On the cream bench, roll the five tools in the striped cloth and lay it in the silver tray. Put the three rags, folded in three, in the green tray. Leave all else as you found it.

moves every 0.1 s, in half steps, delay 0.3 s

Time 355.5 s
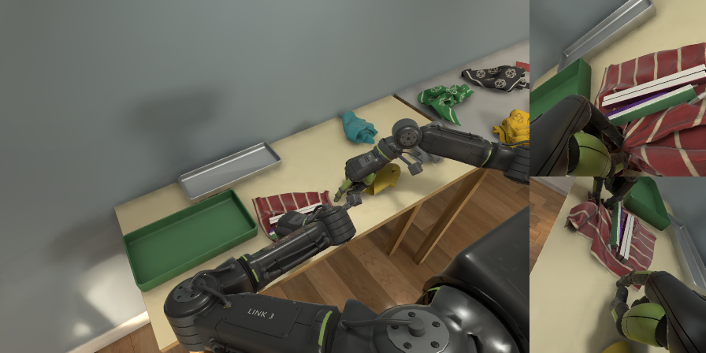C548 R567685399499600499402499481000t533578595i529610621m505540564r490538559l478537555e662643385 L520682357500600500571500429000t515463625i516442626m507456566r490459559l478459553e477630293

hold
hold
hold
R499494497
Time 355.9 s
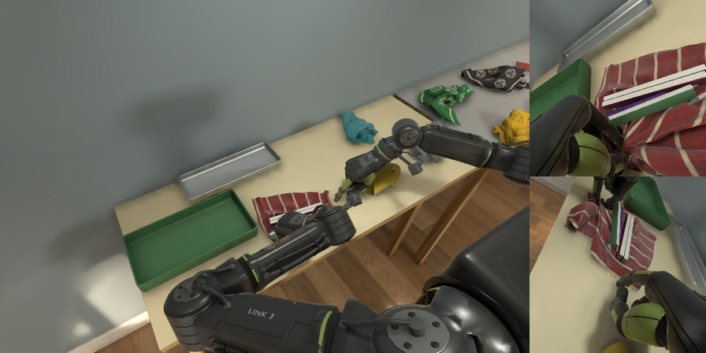C548 R567685399499600499402499481000t533578595i529610621m505540564r490538559l478537555e662643385 L520682357500600500571501429000t515463625i516442626m507456566r490459559l478459553e477630293

R499488497
R499482496
R500480494503500499500
R499478491
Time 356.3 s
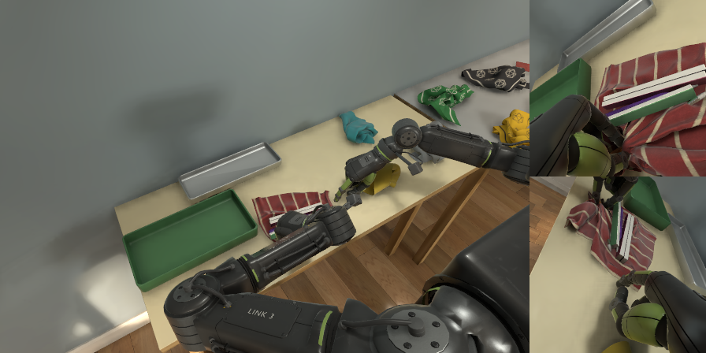C548 R567685399499600499402499481000t533578595i529610621m505540564r490538559l478537555e662643385 L520682357500600500571500429000t515463625i516442626m507456566r490459559l478459553e477630293

R497480491 L499504496
R493484487
R492490485
R488494479 L501504496
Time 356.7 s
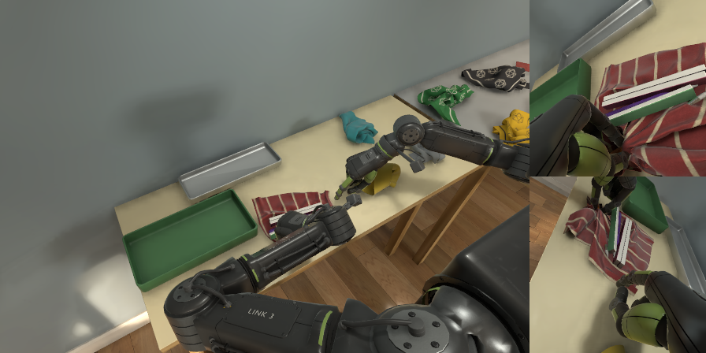C548 R566681398500600500402500481000t533578595i529610621m505540564r490538559l478537555e662641386 L520682357500600500571501429000t515463625i516442626m507456566r490459559l478459553e477630293

R485494474 L501502496
R485496474
R486496479
R492500485
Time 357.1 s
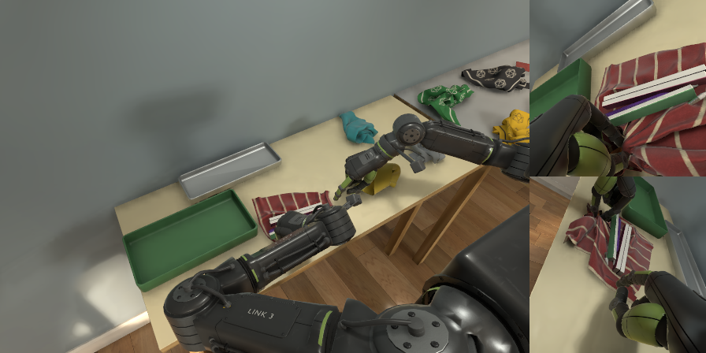C548 R565679396500600500402500481000t533578595i529610621m505540564r490538559l478537555e660642386 L520682357500600500571500429000t515463625i516442626m507456566r490459559l478459553e477630293

R498506493 L499500496
R499514496
R499516497
R501514498
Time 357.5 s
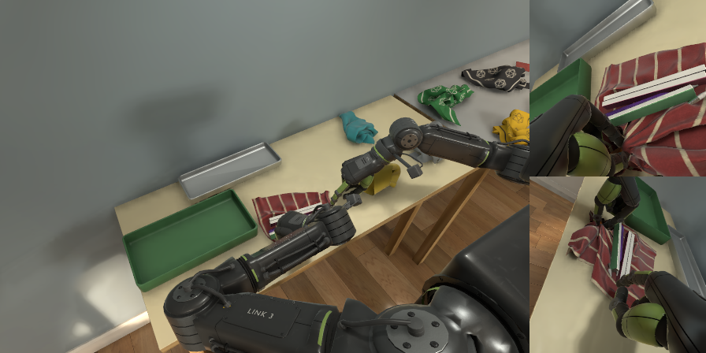C548 R562678391500600500402500481000t533578595i529610621m505540564r490538559l478537555e658643386 L520682357500600500571500429000t515463625i516442626m507456566r490459559l478459553e477630293

R501510498
R501506498 L501500498
hold
hold
